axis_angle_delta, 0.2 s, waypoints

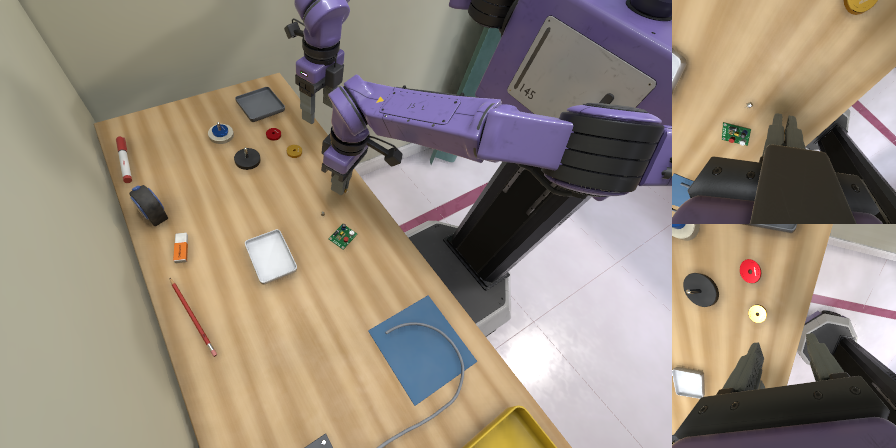R 432 -315 119, 0 0 -100, -93 -37 0, 61. L 466 -155 48, 3 -3 -100, -89 -46 -1, 7. Camera 751 231 631, -33 -44 -84, -86 50 7

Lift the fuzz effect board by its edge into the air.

right position: 3.2 10.4 -2.9; rotation: -0.93 0.10 0.35 0.1
left position: 0.0 11.3 4.8; rotation: -0.88 -0.47 0.11 17.2; gripper: 0.6
